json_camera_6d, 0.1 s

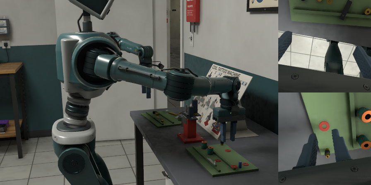R 338 174 1332, 2 98 22, -97 7 -23, 27. L 36 4 1770, 2 98 21, 17 21 -96, 110. Base. Camera 1379, -3 -98 -22
{"right": {"position": [0.338, 0.174, 1.332], "rotation": [0.237, 0.209, -0.949, -0.971, 0.072, -0.227], "gripper": 0.027}, "left": {"position": [0.036, 0.004, 1.770], "rotation": [0.985, -0.055, 0.164, 0.172, 0.208, -0.963], "gripper": 0.110}, "base": [0.000, 0.000, 0.000]}

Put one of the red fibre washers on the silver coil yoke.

{"right": {"position": [0.340, 0.189, 1.334], "rotation": [0.237, 0.200, -0.951, -0.971, 0.080, -0.226], "gripper": 0.031}, "left": {"position": [0.036, 0.004, 1.770], "rotation": [0.985, -0.055, 0.164, 0.172, 0.208, -0.963], "gripper": 0.110}, "base": [0.000, 0.000, 0.000]}
